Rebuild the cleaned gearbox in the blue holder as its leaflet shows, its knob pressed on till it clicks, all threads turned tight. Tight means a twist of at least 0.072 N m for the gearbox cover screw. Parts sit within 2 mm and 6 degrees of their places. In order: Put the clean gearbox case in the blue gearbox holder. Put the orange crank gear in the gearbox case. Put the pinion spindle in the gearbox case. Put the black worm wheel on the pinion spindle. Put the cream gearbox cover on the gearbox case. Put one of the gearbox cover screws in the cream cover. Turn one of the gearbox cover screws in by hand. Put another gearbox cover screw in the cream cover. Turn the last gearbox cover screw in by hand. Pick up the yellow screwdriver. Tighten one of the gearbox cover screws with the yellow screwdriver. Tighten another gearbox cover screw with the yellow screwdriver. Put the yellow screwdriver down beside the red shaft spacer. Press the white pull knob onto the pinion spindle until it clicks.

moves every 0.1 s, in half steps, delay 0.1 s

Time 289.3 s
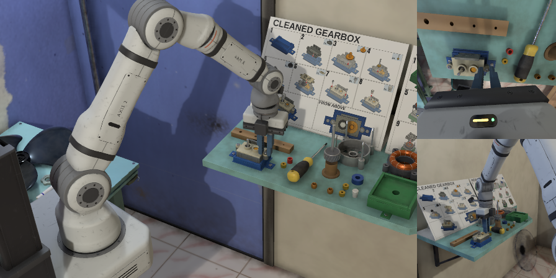C536 R522769607500600500598500483013e462651569

R500500500501384498500
R500500500500384500500
R500498500500384500500
R500500500502382501500
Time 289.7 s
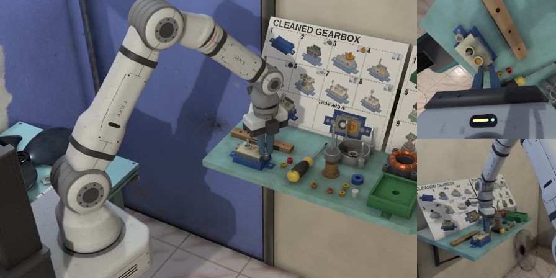C536 R522769607500600500585500553013e462651569

R500500500502382501500
R500500500500384500500
R500498500501384498500
R500498500502392501500
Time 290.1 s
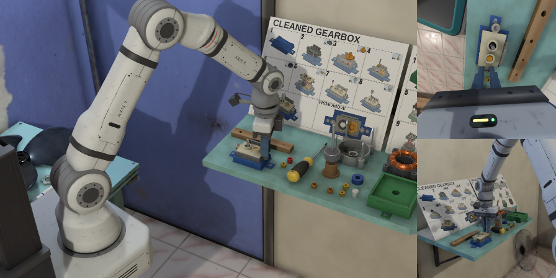C536 R522769607500600500518500598013e462651569

R501498498502430501500
R500500500500472500500
hold
R498500499500500500487
